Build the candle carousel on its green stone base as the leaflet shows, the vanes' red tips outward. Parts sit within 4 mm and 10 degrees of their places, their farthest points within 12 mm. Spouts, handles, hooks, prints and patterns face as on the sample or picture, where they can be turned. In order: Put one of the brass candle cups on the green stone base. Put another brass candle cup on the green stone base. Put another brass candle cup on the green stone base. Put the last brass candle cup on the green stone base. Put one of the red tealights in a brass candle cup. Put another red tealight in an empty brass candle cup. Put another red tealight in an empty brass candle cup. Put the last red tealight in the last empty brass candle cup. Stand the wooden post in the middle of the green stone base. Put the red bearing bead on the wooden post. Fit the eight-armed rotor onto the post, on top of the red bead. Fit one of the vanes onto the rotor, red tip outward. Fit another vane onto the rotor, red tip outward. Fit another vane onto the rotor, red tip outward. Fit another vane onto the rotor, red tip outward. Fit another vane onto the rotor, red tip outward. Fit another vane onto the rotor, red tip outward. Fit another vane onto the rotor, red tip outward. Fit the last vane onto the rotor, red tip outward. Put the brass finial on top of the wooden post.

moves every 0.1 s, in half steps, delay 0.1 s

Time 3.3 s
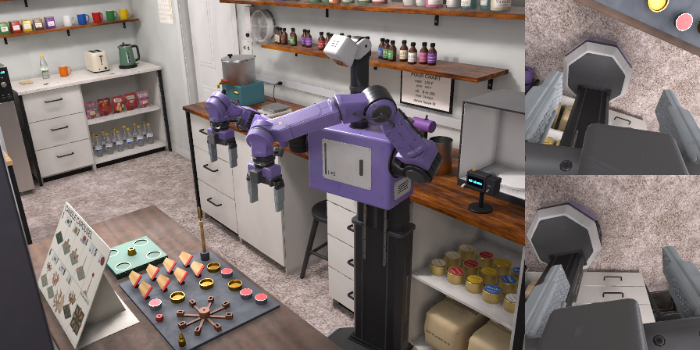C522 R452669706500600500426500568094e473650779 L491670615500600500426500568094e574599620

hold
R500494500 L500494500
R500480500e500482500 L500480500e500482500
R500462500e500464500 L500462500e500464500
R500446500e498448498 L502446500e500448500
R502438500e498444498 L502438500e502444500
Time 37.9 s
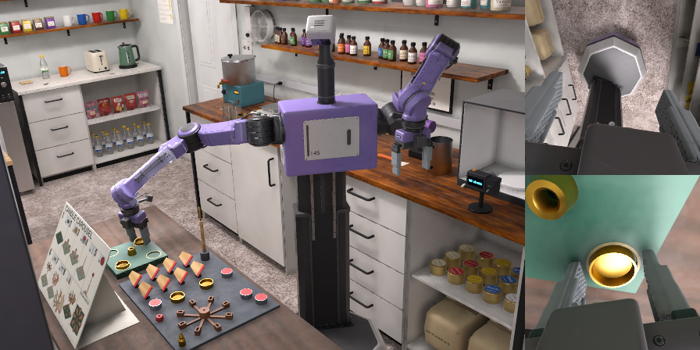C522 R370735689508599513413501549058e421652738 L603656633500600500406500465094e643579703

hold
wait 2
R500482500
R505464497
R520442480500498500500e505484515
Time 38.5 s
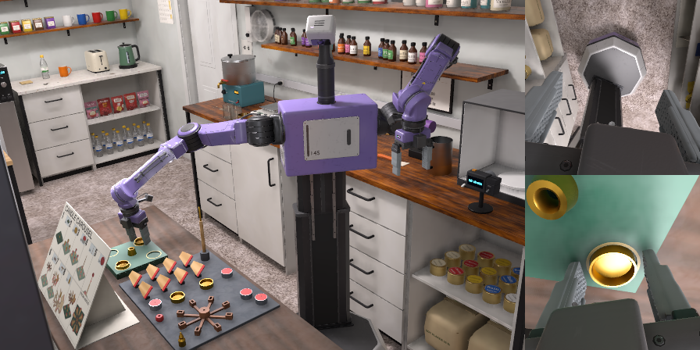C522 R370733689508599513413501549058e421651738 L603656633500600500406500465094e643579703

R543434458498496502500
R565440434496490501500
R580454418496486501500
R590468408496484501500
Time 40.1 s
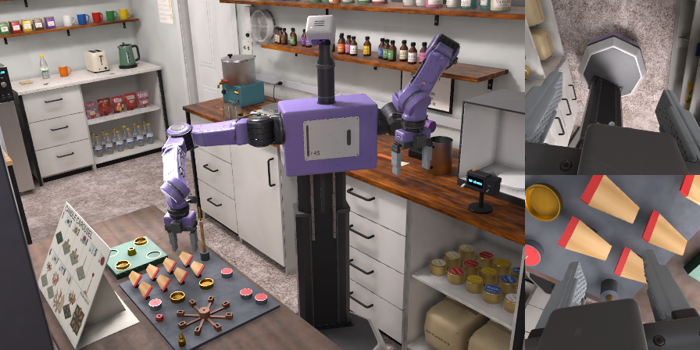C522 R426715631501600503401501516058e414644711 L603656633500600500406500465094e643579703

R590498410493486503500
R567528432496490501500
R541558459
R518578483498498500500
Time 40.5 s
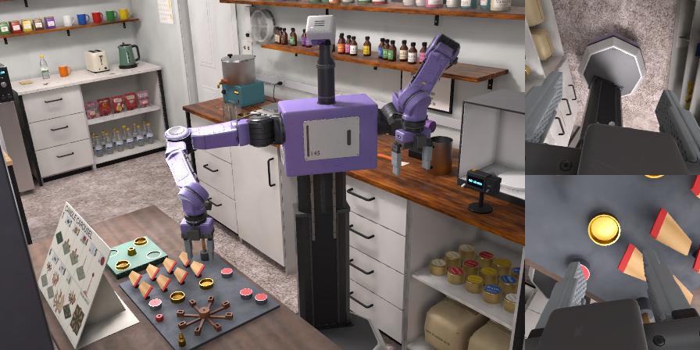C522 R437717619500600501401500510058e415643699 L603656633500600500406500465094e643579703

R505580495
R500566500
R498550502
R500528502
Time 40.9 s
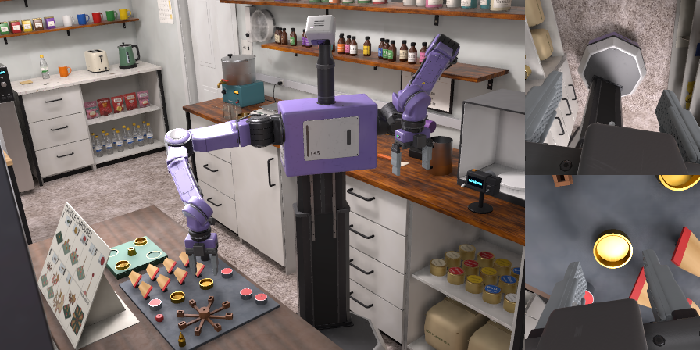C522 R439729618500600500400500510058e416644693 L603656633500600500406500465094e643579703

R500514502
hold
hold
hold
hold
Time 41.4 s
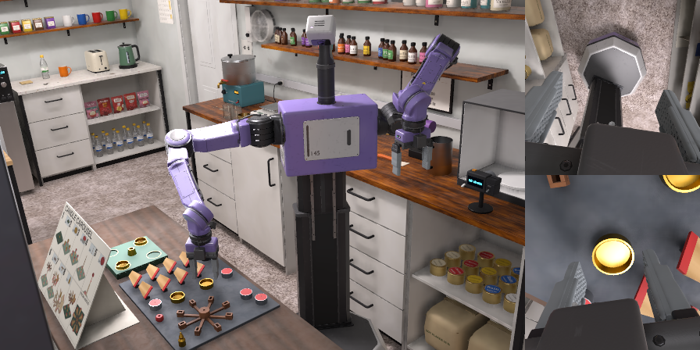C522 R439732618500600500400500510058e417644692 L603656633500600500406500465094e643579703

R500514500
R500528500
R498536500
R498534500500498500500
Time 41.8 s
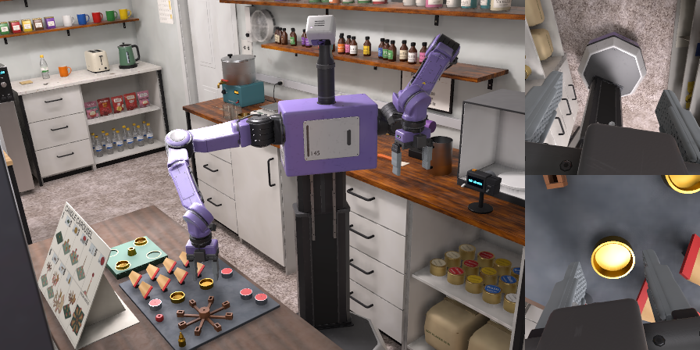C522 R439734618500600500400500510058e417644691 L603656633500600500406500465094e643579703

R500524500
hold
hold
R500500500
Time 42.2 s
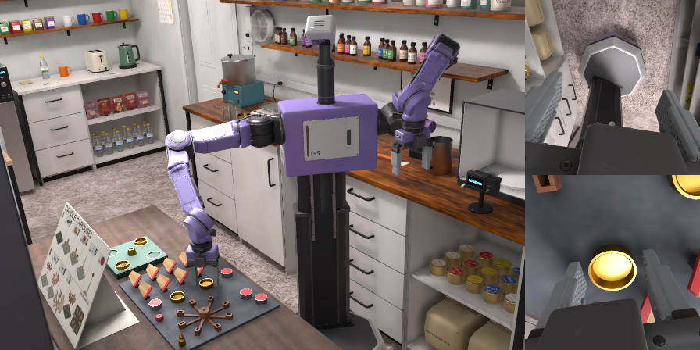C522 R439738618500600500400500509058e417645689 L603656633500600500406500465094e643579703

hold
hold
R500500500500500500481
hold
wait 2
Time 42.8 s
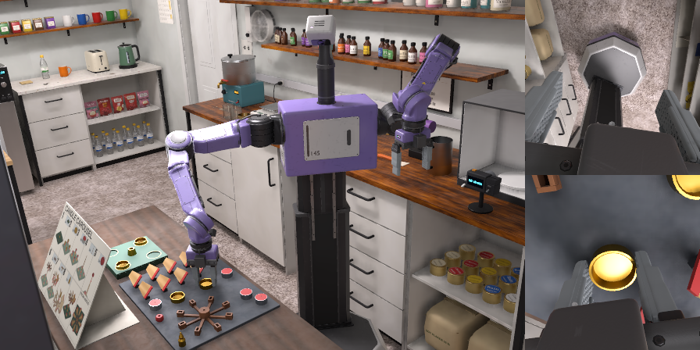C522 R438738618500600500400500509044e417645689 L603656633500600500406500465094e643579703

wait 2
R500480500
R500458500
R500424500
R495402503
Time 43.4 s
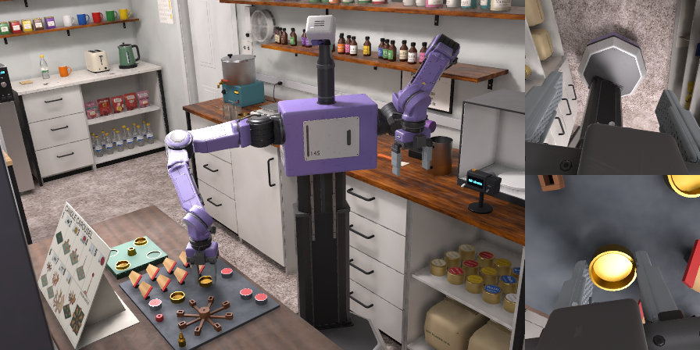C522 R438733618500600500400500509044e417644692 L603656633500600500406500465094e643579703

R467408520
R432432541
R400464559
R386486569
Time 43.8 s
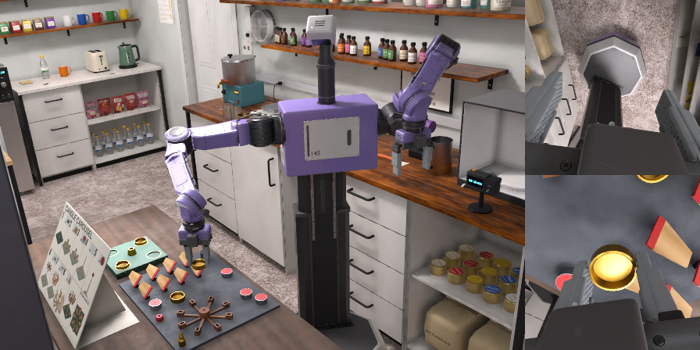C522 R430720623500600500400500509044e415644703 L603656633500600500406500465094e643579703

R379498571
R379502571
R379502571
R379502571e506500560
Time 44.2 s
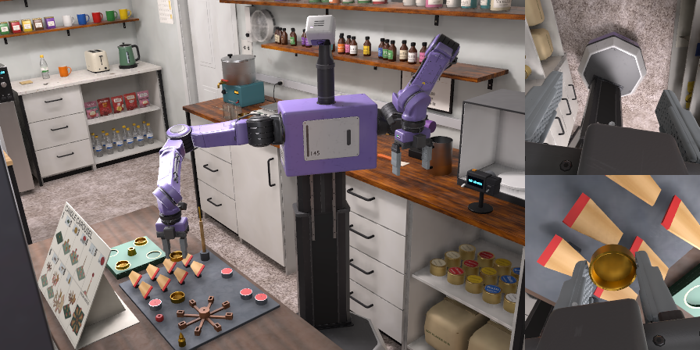C522 R410720635501600500400501509044e415646716 L603656633500600500406500465094e643579703

R379500573e507502548
R379500573
R379500571
R379502571
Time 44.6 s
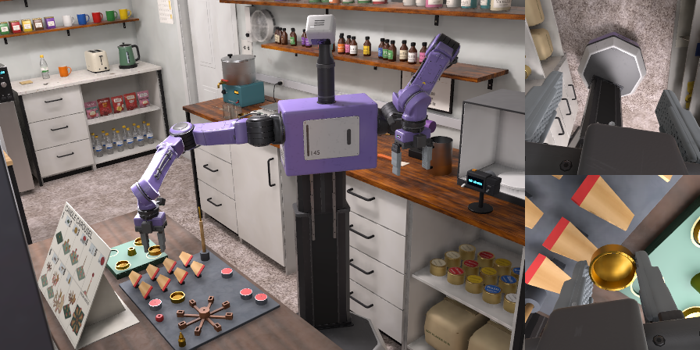C522 R389720647501600500400501509044e416647724 L603656633500600500406500465094e643579703

R379502571
R379502571
R381502572
R382504570
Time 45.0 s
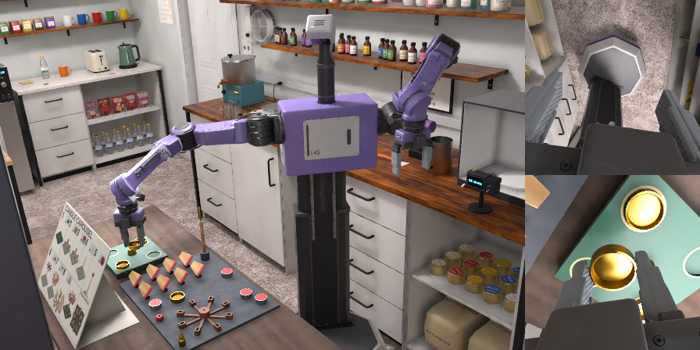C522 R369721659501600500400501509044e416648726 L603656633500600500406500465094e643579703

R388510567
R396520560
R414534550
R431546539502502502500
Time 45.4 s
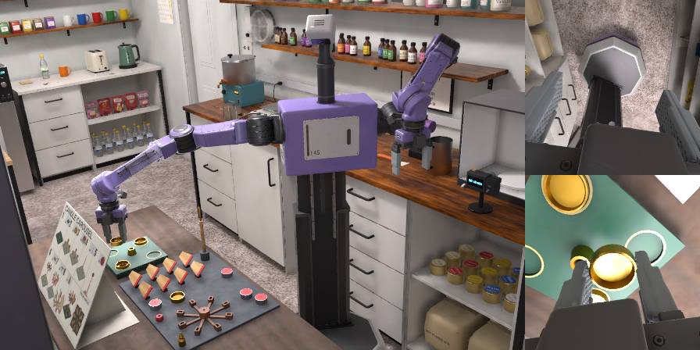C522 R352724670501600500400501509044e415649720 L603656633500600500406500465094e643579703

R456548524
R476540509
R491524502
hold
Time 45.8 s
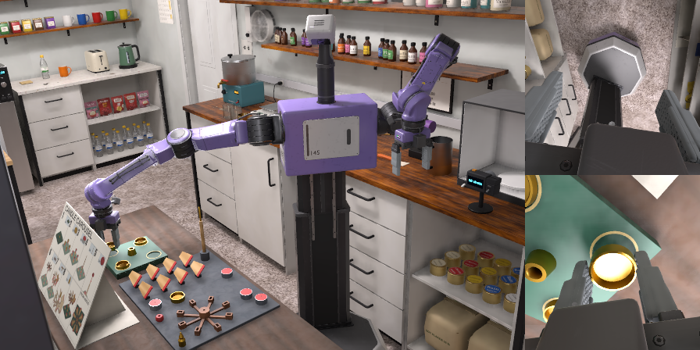C522 R346731673500600501400500510044e415650713 L603656633500600500406500465094e643579703

hold
hold
hold
R500508498e499510496
R498516498
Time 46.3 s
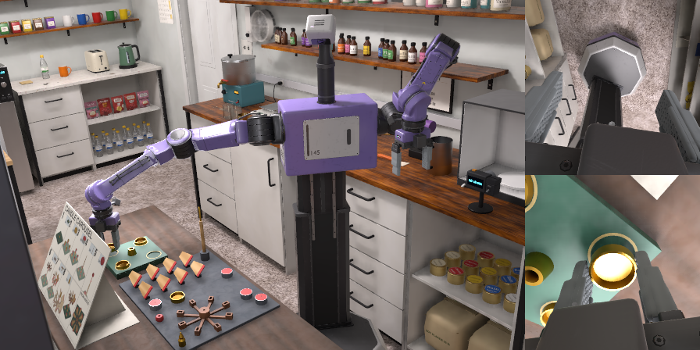C522 R346731673500600501400500510044e415650712 L603656633500600500406500465094e643579703

R498518498
R498516500
R500514500
R500514500
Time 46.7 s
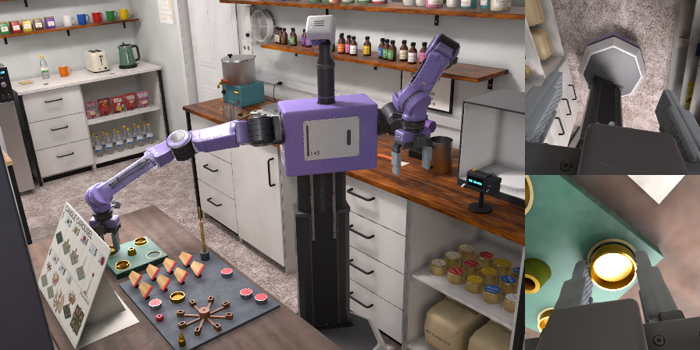C522 R346734672500600501400500510044e415651710 L603656633500600500406500465094e643579703

hold
R500504500
hold
hold
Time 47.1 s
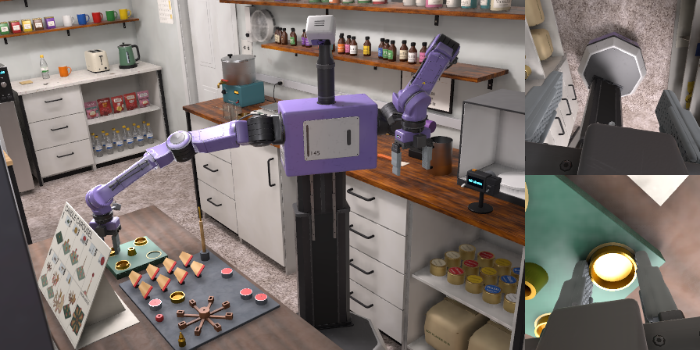C522 R346736672500600501400500510044e415651709 L603656633500600500406500465094e643579703

hold
R500500502500500500514
hold
hold
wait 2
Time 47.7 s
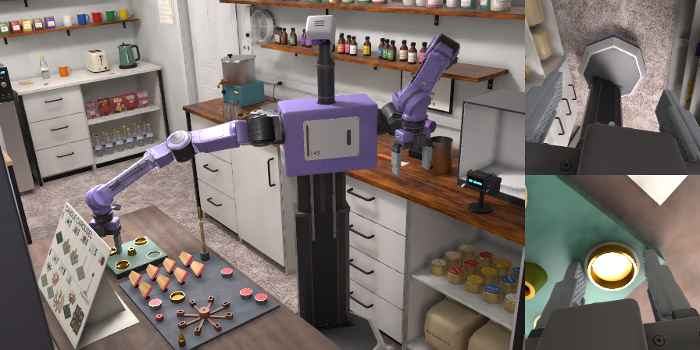C522 R346736672500600501400500510058e415651709 L603656633500600500406500465094e643579703

hold
R502484498
R507466495
R525448479
R545438458
R567444434
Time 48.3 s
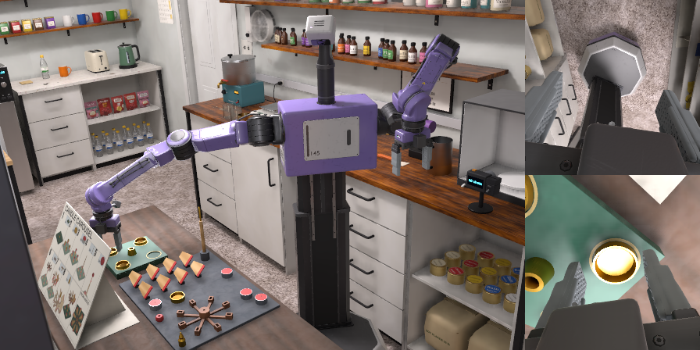C522 R348731671500600501400500510058e415650715 L603656633500600500406500465094e643579703

R582458419
R592476409
R595488405
R597494405
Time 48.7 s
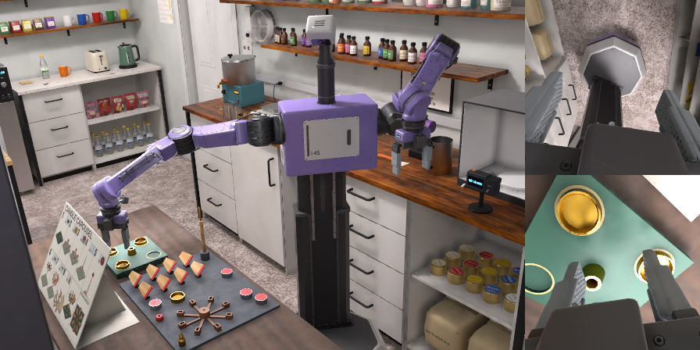C522 R361724657499600501400499510058e415647718 L603656633500600500406500465094e643579703

R597494405
R597494405
R599494406
R599494406
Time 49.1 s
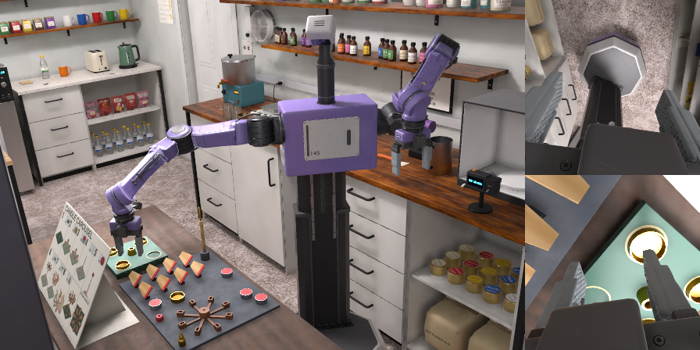C522 R377723641500600501400499510058e414646712 L603656633500600500406500465094e643579703

R597496405
R597496405
R597496405
R596496407
